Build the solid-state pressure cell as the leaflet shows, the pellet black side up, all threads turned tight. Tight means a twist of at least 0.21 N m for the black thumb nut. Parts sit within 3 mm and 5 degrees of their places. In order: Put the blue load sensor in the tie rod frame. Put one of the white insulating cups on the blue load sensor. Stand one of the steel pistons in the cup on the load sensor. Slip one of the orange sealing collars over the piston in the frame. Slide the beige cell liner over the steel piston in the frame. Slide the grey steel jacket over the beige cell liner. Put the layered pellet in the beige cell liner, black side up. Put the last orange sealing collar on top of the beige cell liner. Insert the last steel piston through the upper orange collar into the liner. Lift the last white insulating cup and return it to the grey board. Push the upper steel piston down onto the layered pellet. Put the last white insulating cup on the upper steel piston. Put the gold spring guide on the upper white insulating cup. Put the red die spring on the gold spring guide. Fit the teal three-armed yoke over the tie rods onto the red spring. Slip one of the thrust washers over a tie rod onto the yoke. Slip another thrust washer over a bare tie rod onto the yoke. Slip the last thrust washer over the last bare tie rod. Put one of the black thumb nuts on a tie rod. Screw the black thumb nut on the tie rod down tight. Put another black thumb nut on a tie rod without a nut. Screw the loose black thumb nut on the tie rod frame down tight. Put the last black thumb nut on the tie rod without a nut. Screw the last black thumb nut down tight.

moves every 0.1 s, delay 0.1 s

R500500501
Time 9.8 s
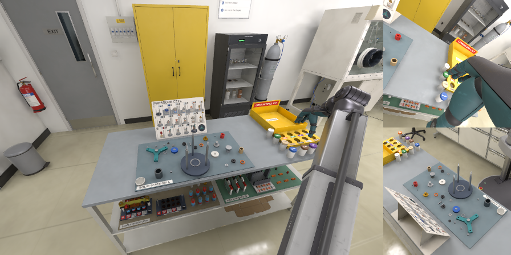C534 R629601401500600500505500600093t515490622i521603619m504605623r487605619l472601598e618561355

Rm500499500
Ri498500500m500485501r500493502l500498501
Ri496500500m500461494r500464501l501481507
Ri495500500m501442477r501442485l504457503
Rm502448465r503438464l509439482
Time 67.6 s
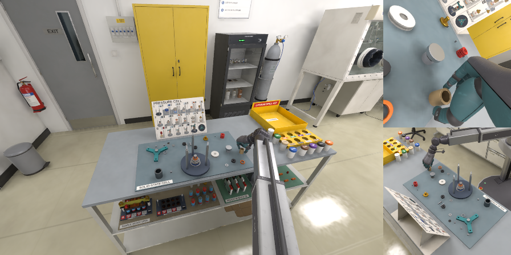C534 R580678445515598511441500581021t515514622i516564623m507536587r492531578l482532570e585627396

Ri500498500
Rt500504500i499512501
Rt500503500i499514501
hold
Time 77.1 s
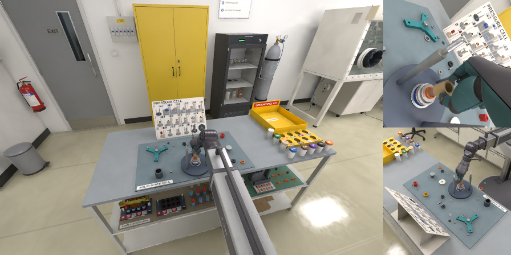C534 R501656413514598510442500582001t516541622i515581623m507532570r492529564l483531557e518609364

R501504501
R501504501
R501505501
R501505500
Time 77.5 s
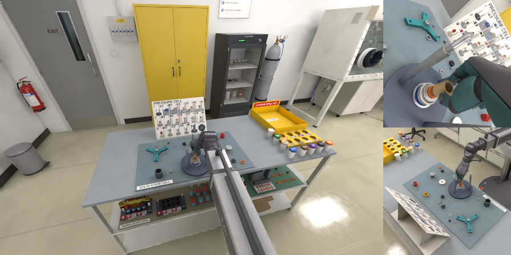C534 R501658413514598510442500582001t516541622i515581623m507532570r492529564l483531557e518611364

R502505500
R501505500
R501505501
R501505501
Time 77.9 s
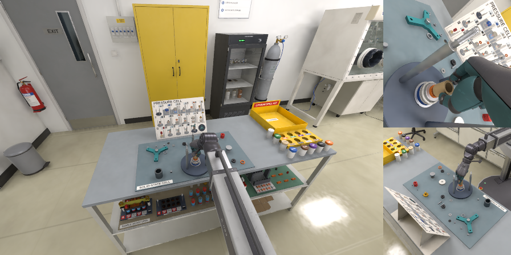C534 R501660413514598510442500582001t516541622i515581623m507532570r492529564l483531557e518613364

R501504500
R501504500
hold
R501500501
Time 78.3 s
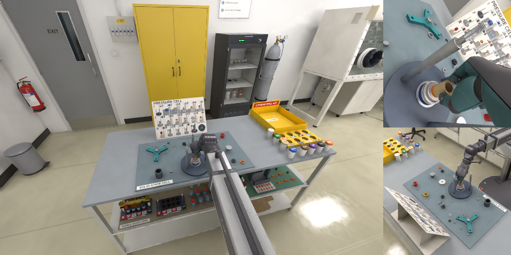C534 R501662413514598510442500582001t516541622i515581623m507532570r492529564l483531557e518614364

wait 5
R501500500t500511496i501489500
R501499500t500505498i500496500
Rt500499500i500501500r500500499
R501499501r500500501
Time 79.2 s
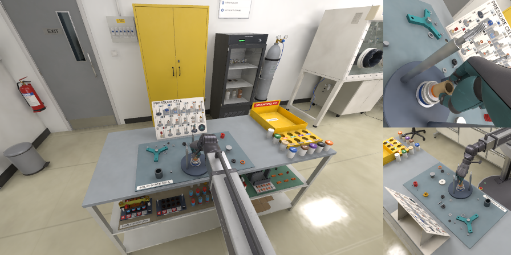C534 R501662413514598510442500582001t515541622i515582623m507532570r492529564l483531557e518614364

R501498501t500499500r499500500
R501497501t500499500i500501500r500500499
R501489500t500498500i500502500r500500499
R501479500t500492500i500506499m500500504r500500502l500500502
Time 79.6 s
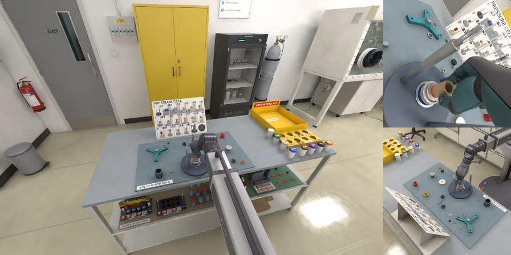C534 R501660413514598510442500582004t515539622i515583623m507532570r492529565l483531557e518612364

R501465501t500485500i500510499m500502509r499501507l500499505
R501454501t500479500i501512498m500502511r499501505l500500509
R501449500t500477500i501512498m500502510l500500505
R498449500t500482500i501507498m500502508r500501503l500501503
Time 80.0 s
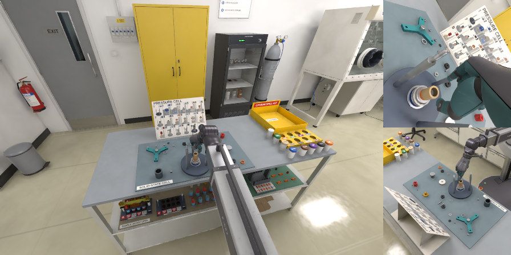C534 R501644413514598510442500582027t515522622i515594621m507534579r492530571l483531563e518596364

R489453497i500503499r500501503l500501502
R479461493i500499500m500502503
R468486489500499500500t500498500m500501502r500501503l500501502
R460509487i500498501r500501503l500501502
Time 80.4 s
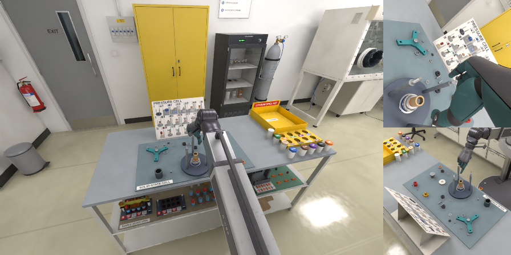C534 R492626410515598510442500581044t515507622i516598620m507536586r492531574l482532565e511584362

R457523487i500497501r500500504l500501505
R458529487
R461530487i500497501l500500504
R462531487i500497501
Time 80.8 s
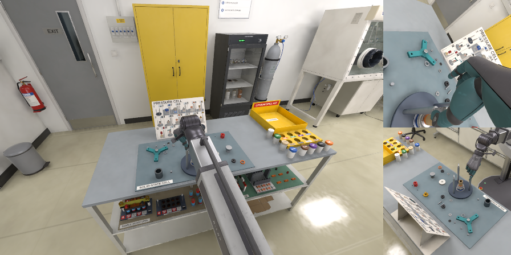C534 R476636405515598510442500581044t515507622i516595621m507536587r492531578l482532569e496593357

R461531487
R462531488i500497501
R463531488i499497501
R464532488500499501500
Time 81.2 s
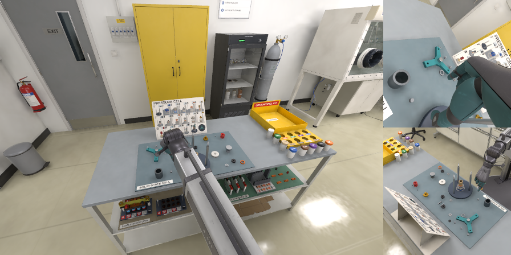C534 R459649399515598510442500581042t515507622i516592622m507536587r492531579l482532571e481605352

R468533489i500497501
R475532492
R485528495i500498500
R495521499
